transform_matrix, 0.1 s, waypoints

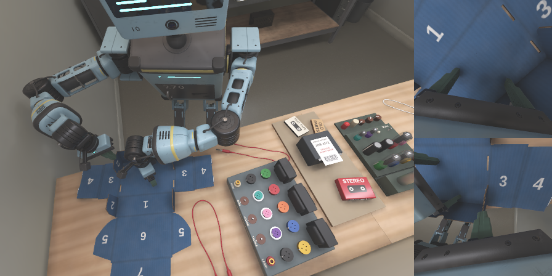R 437 -267 95, -9 15 -98, 40 -90 -18, 0. L 475 -135 16, 6 -8 -99, -79 -61 0, 100. Base. Camera 744 155 795, -50 -6 -86, -6 100 -3
right matrix: 0.914 0.397 -0.088 0.437 0.406 -0.901 0.154 -0.267 -0.018 -0.177 -0.984 0.095; gripper: 0.000
left matrix: 0.606 -0.793 0.063 0.475 -0.789 -0.610 -0.081 -0.135 0.103 0.000 -0.995 0.016; gripper: 0.100
base: 0.000 0.000 0.000

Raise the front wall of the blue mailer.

right matrix: 0.841 0.535 -0.080 0.463 0.540 -0.827 0.156 -0.267 0.017 -0.174 -0.985 0.083
left matrix: 0.617 -0.784 0.062 0.475 -0.780 -0.621 -0.077 -0.135 0.099 -0.001 -0.995 0.001
base: 0.000 0.000 -0.001
